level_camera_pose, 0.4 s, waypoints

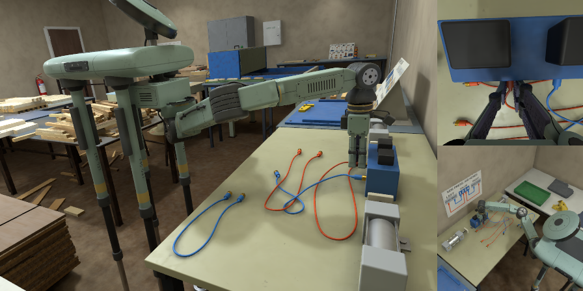R 379 351 761, 2 100 -1, -50 0 -87, 12. Base. Camera 1255, -3 33 94, 100 9 0
R595588440502600499450500413012 B500500500

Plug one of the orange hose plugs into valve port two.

R594587441502600499450500413027
